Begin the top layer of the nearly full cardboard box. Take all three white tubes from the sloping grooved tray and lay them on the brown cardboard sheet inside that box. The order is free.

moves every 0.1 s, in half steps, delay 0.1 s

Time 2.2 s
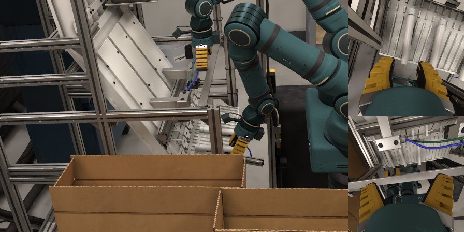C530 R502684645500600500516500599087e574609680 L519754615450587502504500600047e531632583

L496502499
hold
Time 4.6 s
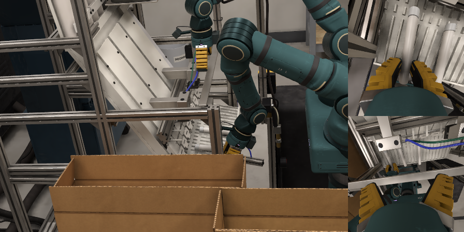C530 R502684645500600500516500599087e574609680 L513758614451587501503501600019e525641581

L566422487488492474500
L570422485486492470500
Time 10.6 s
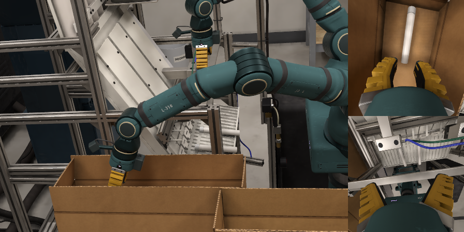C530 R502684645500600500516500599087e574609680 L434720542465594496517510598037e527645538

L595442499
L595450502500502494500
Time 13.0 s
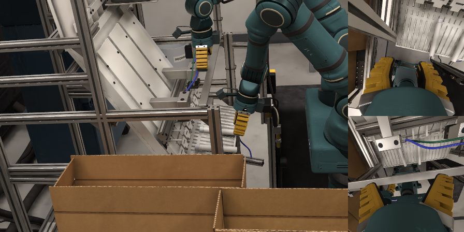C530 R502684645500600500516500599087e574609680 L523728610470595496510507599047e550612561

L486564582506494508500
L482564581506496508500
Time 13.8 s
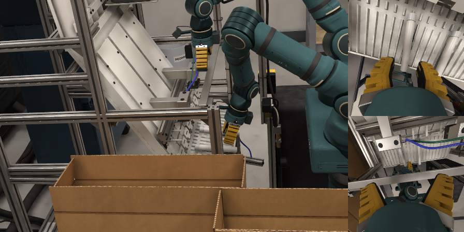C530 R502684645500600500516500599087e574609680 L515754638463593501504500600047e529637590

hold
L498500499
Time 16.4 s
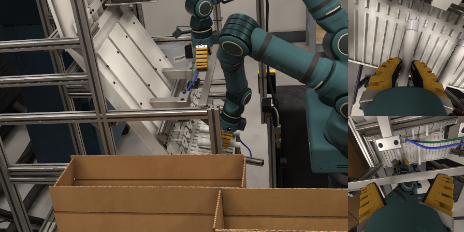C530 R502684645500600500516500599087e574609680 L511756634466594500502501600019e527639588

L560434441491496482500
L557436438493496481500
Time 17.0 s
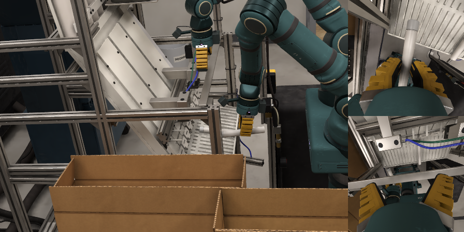C530 R502684645500600500516500599087e574609680 L530733614484598492500508600019e543618567

L530434418493498484500
L518436416493500486500
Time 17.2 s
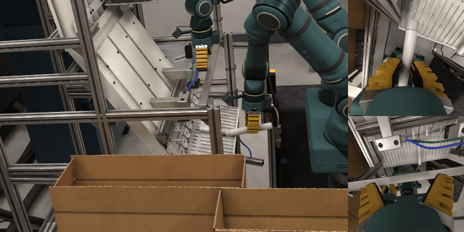C530 R502685645500600500516500599087e574609680 L534726606490599490499510600019e550612558

L508436413495500488500
L492440413496500492500
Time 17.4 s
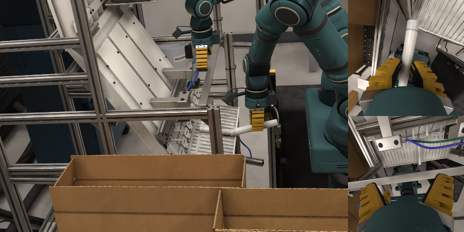C530 R502684645500600500516500599087e574609680 L537719597495599488500512599019e560608550

L476442410497500495500
L460448414497502497500
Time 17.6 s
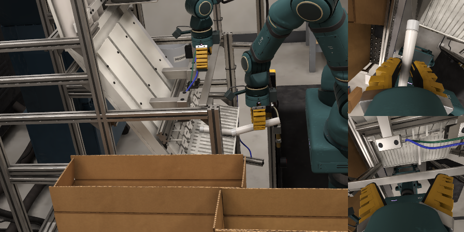C530 R502684645500600500516500599087e574609680 L536713587498599487501513599019e571604544

L446454418499504502500
L434464423499504504500
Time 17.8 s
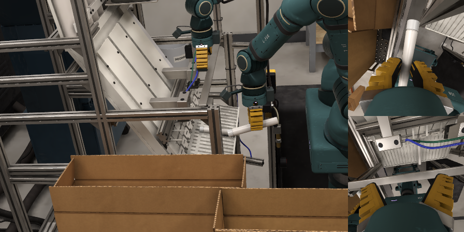C530 R502684645500600500516500599087e574609680 L532706578499599487501513599019e579602541

L424468426500504506500
L419478432500504506500
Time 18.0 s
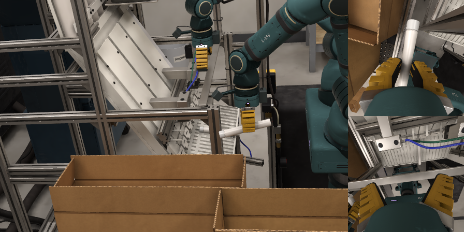C530 R502684645500600500516500599087e574609680 L525702569497599487503513599019e583602539

L414486438499504507500
L407496443501506508500
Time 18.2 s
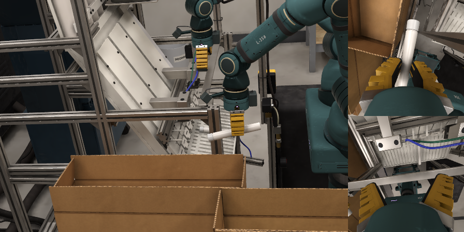C530 R502684645500600500516500599087e574609680 L517700561495599487504513599019e582603538

L403502447504506508500
L402512452502506507500
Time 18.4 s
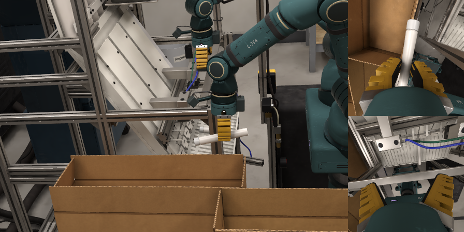C530 R502684645500600500516500599087e574609680 L507699555493599488506512599019e577605537

L404520456501506508500e434536479
L402530462501506508500
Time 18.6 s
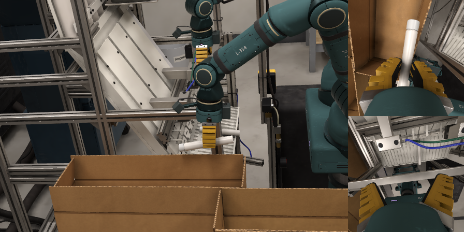C530 R502684645500600500516500599087e574609680 L496700549490599489508511599019e571608535

L403538466504506508500
L405546473504506508500
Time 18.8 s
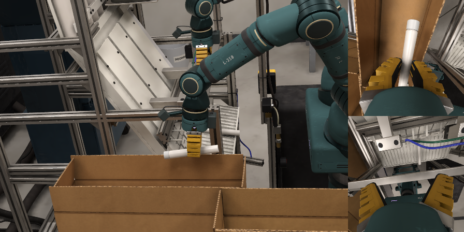C530 R502684645500600500516500599087e574609680 L485703545488599490510511599019e563612532

L406554476501506508500
L413562482501506508500
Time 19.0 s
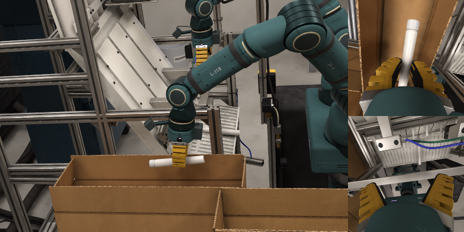C530 R502684645500600500516500599087e574609680 L475708541485599492512510599019e555618531

L424568488502504507500
L442570491500504506500
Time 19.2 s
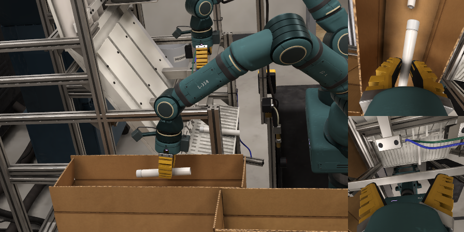C530 R502684645500600500516500599087e574609680 L466714539482598493514510599019e547625530

L461570493
L480562496
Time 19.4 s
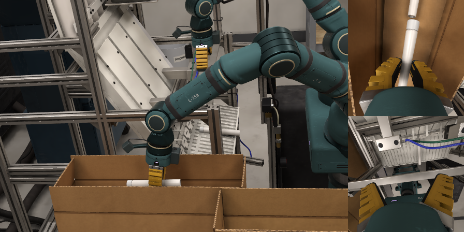C530 R502684645500600500516500599087e574609680 L459722537481598493515510598019e541631529

L490552499
L496536499
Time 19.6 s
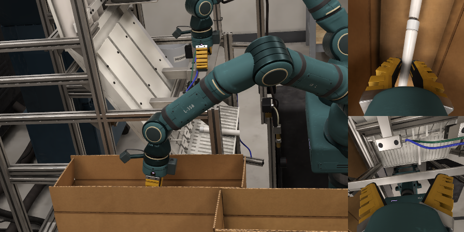C530 R502684645500600500516500599087e574609680 L457729537480598493515510598019e537636529

L498524499
L500512500
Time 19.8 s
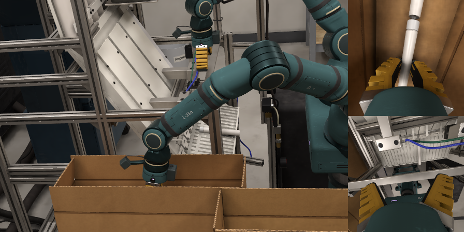C530 R502684645500600500516500599087e574609680 L456733536480598493515510598019e535638530

hold
hold
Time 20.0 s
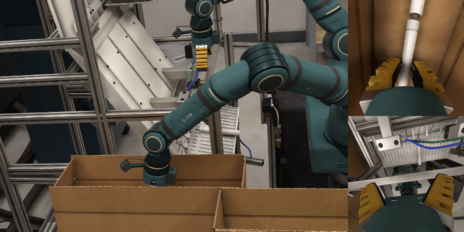C530 R502684645500600500516500599087e574609680 L456735536480598493515510598019e535639529

hold
L500500500500500500510
L500500500500500500507
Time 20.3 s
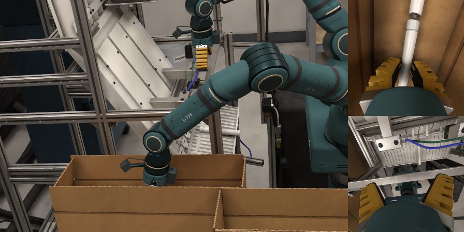C530 R502684645500600500516500599087e574609680 L456734536480598493515510598019e535639530

hold
hold
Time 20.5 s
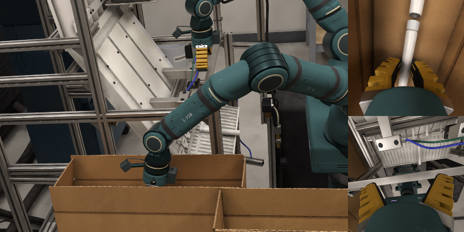C530 R502684645500600500516500599087e574609680 L456734536480598493515510598028e535639530

hold
hold
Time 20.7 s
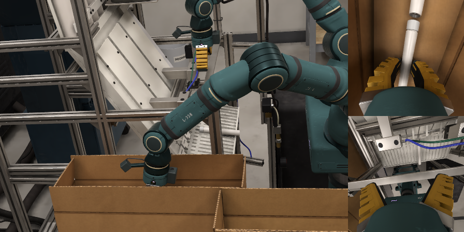C530 R502684645500600500516500599087e574609680 L456734536480598493515510598025e535639530

L500500500500500500511
hold
hold
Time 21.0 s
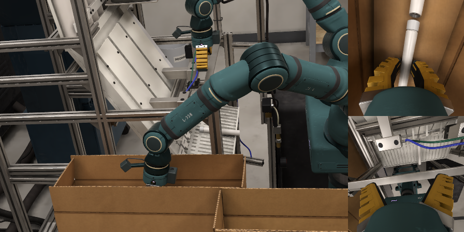C530 R502684645500600500516500599087e574609680 L456734536480598493515510598025e535639530

hold
hold
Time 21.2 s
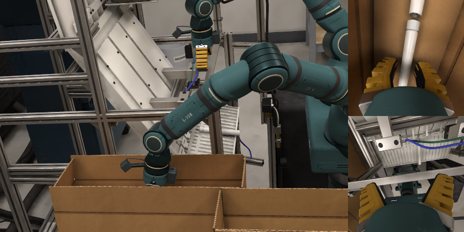C530 R502684645500600500516500599087e574609680 L456734536480598493515510598038e535639530

hold
L506478502
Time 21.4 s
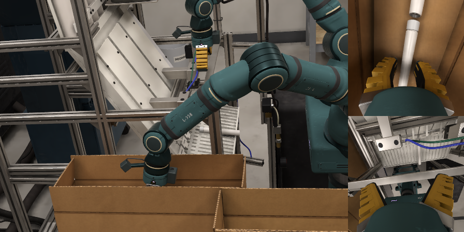C530 R502684645500600500516500599087e574609680 L456734536480598493515510598038e535639530

L513454503
L530430504502502501500e543454489
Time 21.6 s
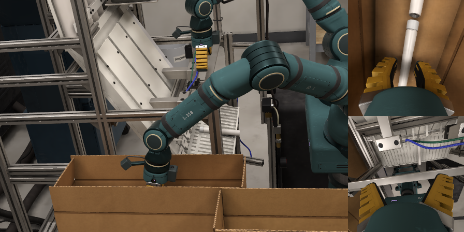C530 R502685645500600500516500599087e574609680 L457731537480598493515510598038e536638530

L550420503
L564420501501502498500
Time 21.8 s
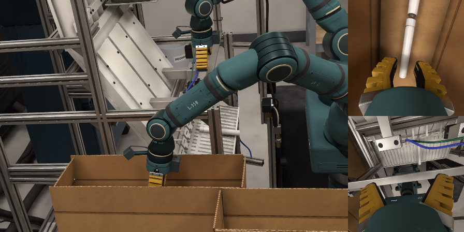C530 R502685645500600500516500599087e574609680 L461723537479598494516510598038e540633529

L574426508501504498500
L582432514501504498500
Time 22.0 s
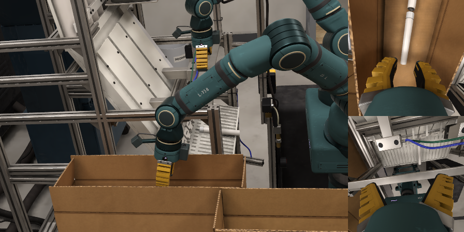C530 R502684645500600500516500599087e574609680 L468715538479598494517509598038e548625528

L587442518
L590454526501502498500
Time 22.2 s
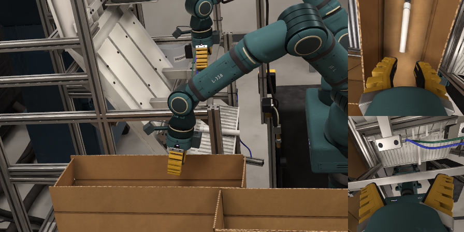C530 R502684645500600500516500599087e574609680 L478707540479598495518509598038e557618529

L587468534501504498500
L554484522501502498500
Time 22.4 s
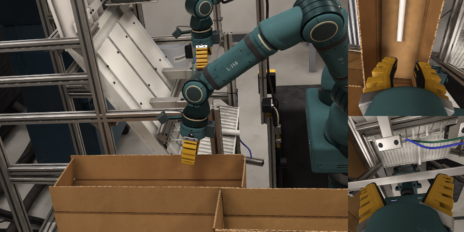C530 R502684645500600500516500599087e574609680 L487703543479598495519509598038e566612531

L518496507e513488513
Le499492517
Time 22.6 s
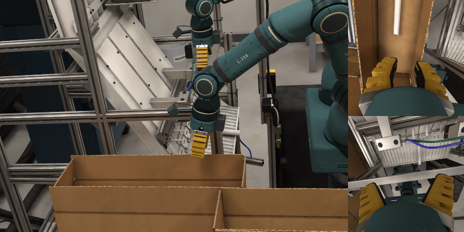C530 R502684645500600500516500599087e574609680 L492701545479598496520509598038e572608532

hold
Le498496514
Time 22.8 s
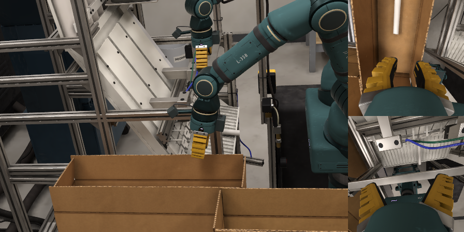C530 R502685645500600500516500599087e574609680 L492701545479598496520508598038e572607534

hold
Le500494516
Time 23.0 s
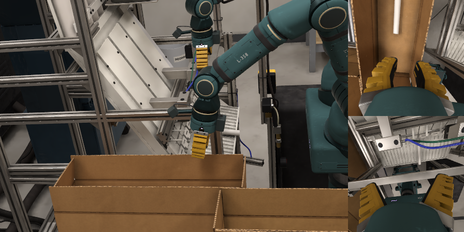C530 R502684645500600500516500599087e574609680 L492701545479598496520508598038e572607535

hold
L506498505500500500507e503492515
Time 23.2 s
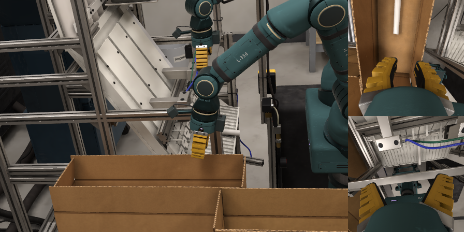C530 R502684645500600500516500599087e574609680 L492701545480598496520508598038e572606537

L536498525502500501500e527484512
L568498552502502501500
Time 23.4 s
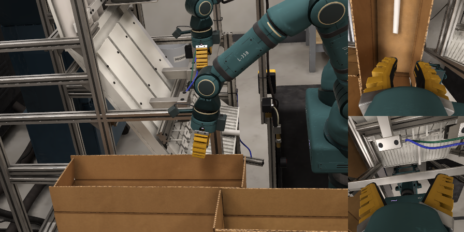C530 R502684645500600500516500599087e574609680 L493701546479598496520508598038e572606538

L583504567502502501500
L578512576
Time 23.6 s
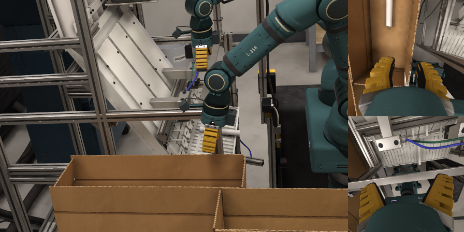C530 R502684645500600500516500599087e574609680 L502701553479598497520508598046e577603539

L564522580502500501500
L554528585
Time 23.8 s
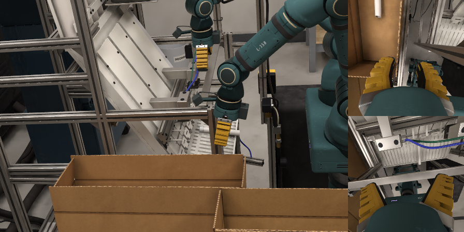C530 R502684645500600500516500599087e574609680 L510703561478597497521507598046e582602539

L549530588503500503500
L541534592502500504500
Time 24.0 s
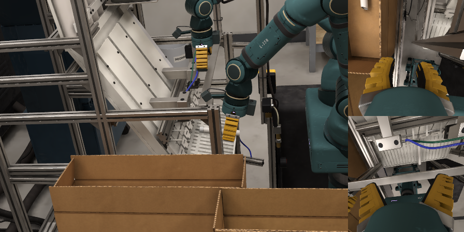C530 R502684645500600500516500599087e574609680 L516706571477597498520507598046e582602541

L534538594502500504500
L528540597505498504500
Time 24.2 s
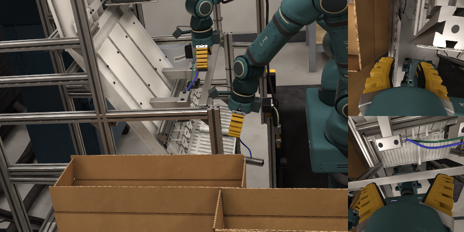C530 R502684645500600500516500599087e574609680 L520710581475597498520507598046e579601544

L524542596505498504500
L518542596503498505500
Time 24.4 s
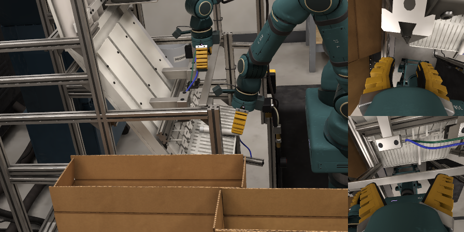C530 R502684645500600500516500599087e574609680 L523714592473596499520506598046e573602549

L514544595503498505500
L510544597503496505500
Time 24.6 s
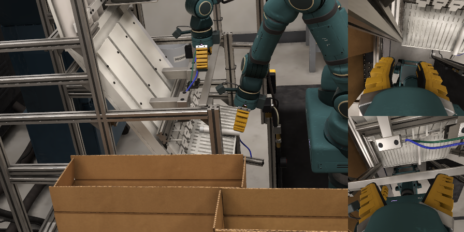C530 R502684645500600500516500599087e574609680 L524719602471596500519506598046e566603558

L506544596505496507500
L504544595505498507500
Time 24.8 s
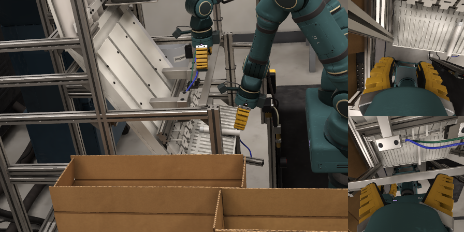C530 R502684645500600500516500599087e574609680 L525724613469595500518505598046e560605569

L501546595505498507500
L498546595505496507500
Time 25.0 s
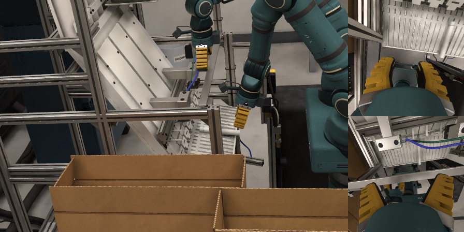C530 R502684645500600500516500599087e574609680 L526729624467594501517504598046e556609581

L494546597505496507500
L490546596505498507500
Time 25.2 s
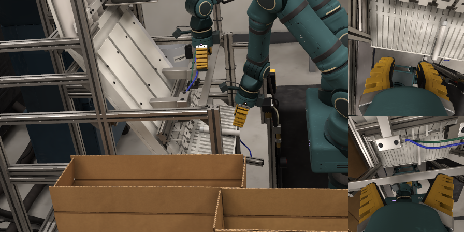C530 R502684645500600500516500599087e574609680 L525735634465594502515503599046e553613591

L488548595505498507500
L485546592503496505500
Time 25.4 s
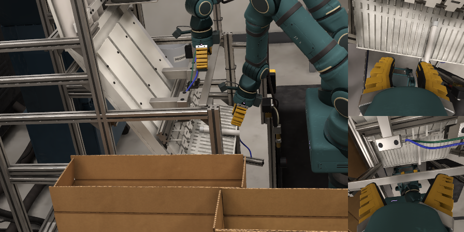C530 R502684645500600500516500599087e574609680 L524740645463593503514502599046e551619601

L478546589503496505500
L473546579505498504500
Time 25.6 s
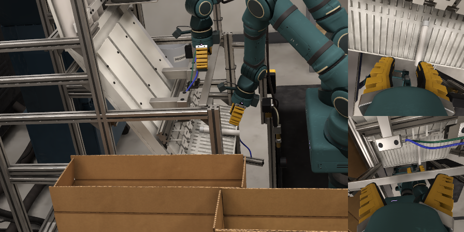C530 R502684645500600500516500599087e574609680 L523745655461592503513502599046e549625610

L471538557e497546547
L470526532503500503500
